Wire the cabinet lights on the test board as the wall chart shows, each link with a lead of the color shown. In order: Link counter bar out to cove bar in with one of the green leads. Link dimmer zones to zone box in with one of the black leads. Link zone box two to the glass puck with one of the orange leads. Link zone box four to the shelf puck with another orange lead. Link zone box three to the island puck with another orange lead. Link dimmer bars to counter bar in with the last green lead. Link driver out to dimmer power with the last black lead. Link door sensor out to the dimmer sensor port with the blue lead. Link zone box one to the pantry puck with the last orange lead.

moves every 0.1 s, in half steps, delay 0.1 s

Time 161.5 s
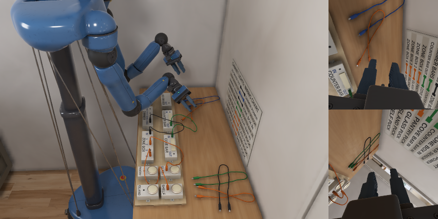C537 R540722549557535426572435524026e459704524 L527704616553584490581446477025e438708606

B513538510
B511530508
B508521506
B504512504
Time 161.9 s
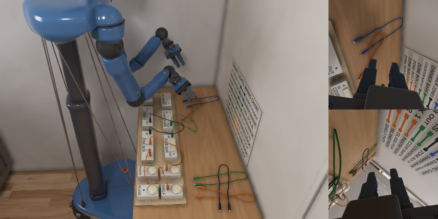C537 R542722569559535428571435526026e462703543 L527704636553584491582446480025e439708625

hold
hold
R499514503514498508500 B500500500
R501536518528498521500
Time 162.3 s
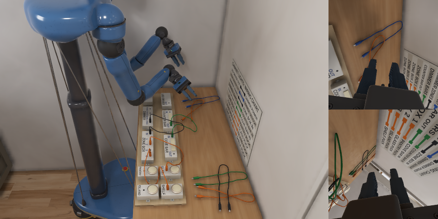C537 R542722571559537429571435526026e463704547 L527703637553584492582446480025e439708629

R505560529536500535500
R508582535538504548500
R506594536535508558500
R502594533526510563500
